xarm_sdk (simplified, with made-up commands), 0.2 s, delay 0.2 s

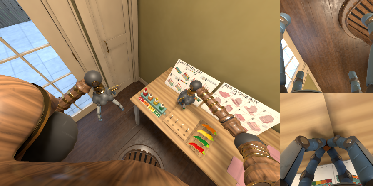R 665 -234 57, 0 1 -100, 100 -2 0, 12, tips 0 -14 178, 15 1 178, -1 17 179, -16 -1 179. L 365 339 268, -1 0 -100, 0 -100 0, 195, tips 0 110 179, 110 0 179, 0 -110 179, -110 0 179. Base. Camera 104 21 933, 53 16 -83, 29 -96 0
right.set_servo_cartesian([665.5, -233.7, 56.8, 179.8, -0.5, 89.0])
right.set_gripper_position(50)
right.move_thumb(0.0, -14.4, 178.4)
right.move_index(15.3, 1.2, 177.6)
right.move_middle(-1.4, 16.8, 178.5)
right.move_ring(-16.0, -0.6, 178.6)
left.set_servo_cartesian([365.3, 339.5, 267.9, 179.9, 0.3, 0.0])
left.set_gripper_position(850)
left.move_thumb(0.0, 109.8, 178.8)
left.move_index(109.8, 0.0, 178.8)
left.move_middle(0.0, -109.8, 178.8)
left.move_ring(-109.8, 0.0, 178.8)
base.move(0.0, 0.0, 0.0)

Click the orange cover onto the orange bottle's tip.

right.set_servo_cartesian([660.7, -167.4, 102.9, 179.9, -0.2, 92.4])
right.set_gripper_position(0)
right.move_thumb(0.0, 4.5, 166.4)
right.move_index(-10.6, -0.9, 160.2)
right.move_middle(0.8, -12.7, 158.6)
right.move_ring(13.4, 1.0, 158.7)
left.set_servo_cartesian([365.1, 339.6, 267.9, 179.9, 0.2, 0.0])
base.move(-0.2, 0.0, 0.0)
